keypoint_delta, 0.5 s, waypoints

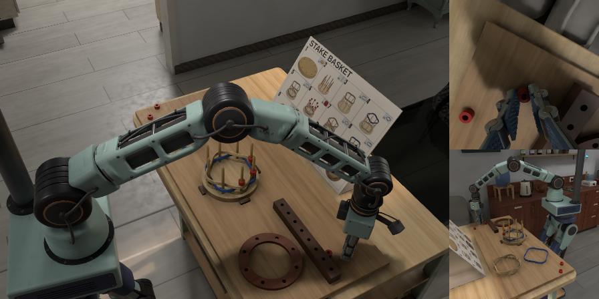R 316 1001 655, 0 100 2, -36 1 -93, 17. Base. Camera 1874, 0 70 71, 100 0 0

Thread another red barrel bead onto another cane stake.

R470460522491500480504499512 B500500500
